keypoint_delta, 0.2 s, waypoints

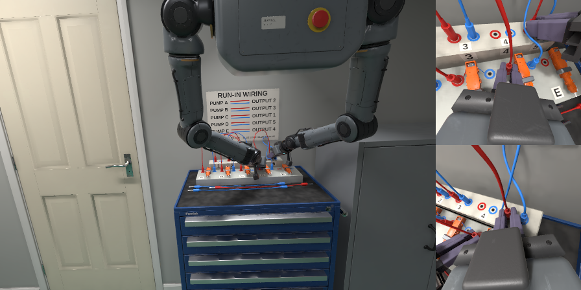R 285 367 1201, -37 56 74, 89 0 46, 12. L 208 402 1128, 32 57 76, 92 -1 -39, 12. Base. Camera 463, -1 23 97, 100 5 0

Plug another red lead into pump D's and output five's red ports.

R500502499513502504491502493 L501502499487500505510500495 B500500500
